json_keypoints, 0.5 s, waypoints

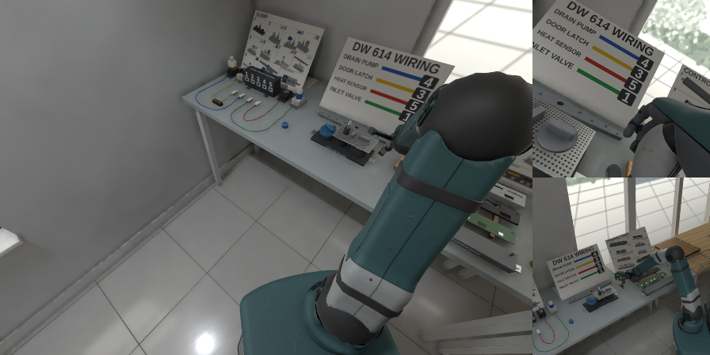R 513 -363 101, 33 -4 -94, 55 -81 23, 26, tips 16 18 107, 16 76 108, 6 43 75. Base. Camera 14 159 657, 61 -11 -78, -18 -98 0
{"arm": {"points": [473.1, -357.8, 214.0, 499.9, -344.1, 95.6, 525.3, -381.5, 106.1], "thumb": [16.1, 18.1, 106.6], "index": [16.4, 75.8, 107.9], "middle": [6.3, 43.4, 74.8]}, "base": [0.0, 0.0, 0.000]}

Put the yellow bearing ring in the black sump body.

{"arm": {"points": [358.2, -408.9, 210.3, 395.9, -411.7, 94.1, 411.0, -452.7, 109.1], "thumb": [15.9, 17.9, 106.6], "index": [16.5, 75.9, 107.8], "middle": [6.5, 43.5, 74.0]}}
